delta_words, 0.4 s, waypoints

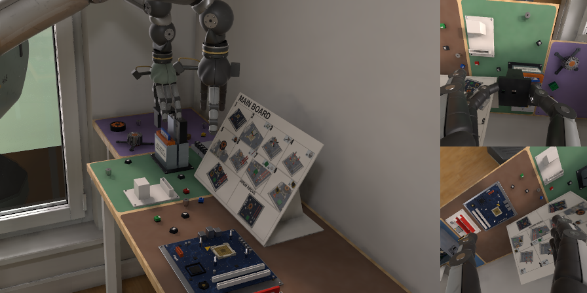R 4 484 1232, 0 100 0, -2 0 100, 126, tips 0 -75 145, 23 74 147, 0 74 147, -23 74 147. L -150 604 1583, 0 100 -2, -43 2 90, 47, tips 0 34 145, 23 -85 142, 0 -31 146, -23 -80 145. Base. Camera 818, 2 42 91, 100 -4 0

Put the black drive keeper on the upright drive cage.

R right 0i500500500m500500500r500500500 L right 18 down 8 away 60 tipaway 1 close 15t500476493i500502501m500537486r500501501 B500500500
